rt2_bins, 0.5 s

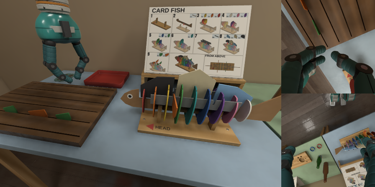R 316 -196 485, 0 0 -100, 0 100 0, 126, tips 0 -75 146, 12 74 147, -12 74 147. L 340 374 154, -7 1 -100, 99 -14 -7, 10, tips 0 14 145, 12 -13 146, -12 -13 146. Base. Head 32 32. Camera 184 47 283, 72 44 -53, 52 -85 0

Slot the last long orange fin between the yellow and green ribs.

0 128 128 128 128 128 128 0 128 128 128 128 128 128 128 128 128 85 195 113 127 127 201 235 128 128 128 128 128 128 128 128 128 128 128 128 128 128
